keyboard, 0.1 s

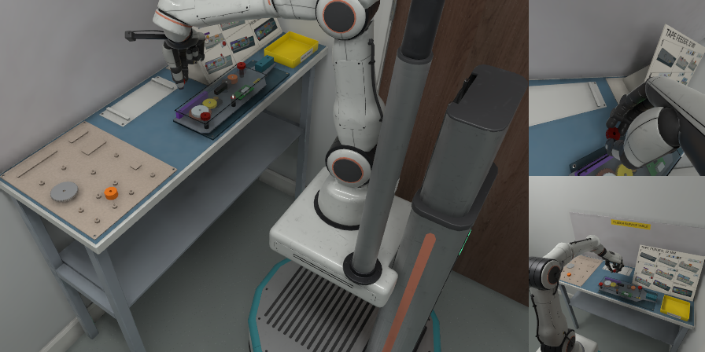R -241 769 1165, -1 100 0, -10 0 100, 15, tips 20 50 175, 35 86 178, 8 85 177, -15 61 79, -31 59 72. Base. Camera 872, 0 70 71, 100 0 0

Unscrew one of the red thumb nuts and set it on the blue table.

> a7 f1 w1 e7 x14
